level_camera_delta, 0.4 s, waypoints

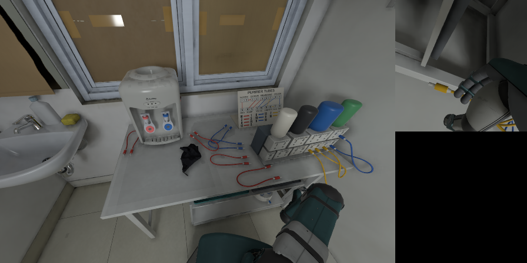R 713 872 354, 98 17 3, 2 -32 95, 30, tips 15 25 124, 21 69 125, 4 70 126. Base. Camera 1397, 0 66 75, 100 0 0

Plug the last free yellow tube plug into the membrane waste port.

R510515540497495503499t499500500i500500500m500499500 B500500500
